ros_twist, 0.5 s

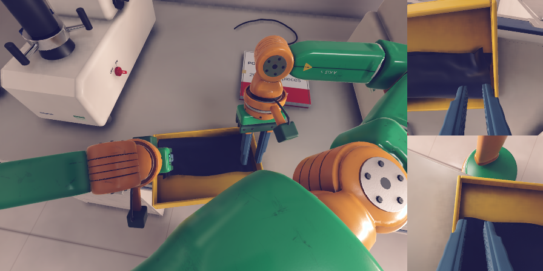R 194 -235 877, -24 15 -96, 48 88 1, 21. L 308 -74 878, 33 -29 -90, 53 84 -7, 19. Camera 107 -41 1299, 41 -29 -87, -58 -81 0

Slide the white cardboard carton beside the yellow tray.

right_twist: {linear: {x: 0.031, y: -0.039, z: 0.036}, angular: {x: -0.12, y: -0.01, z: -0.58}}
right_gripper: {position: 0.026}
left_twist: {linear: {x: -0.007, y: 0.019, z: 0.047}, angular: {x: -0.02, y: -0.03, z: 0.02}}
left_gripper: {position: 0.023}
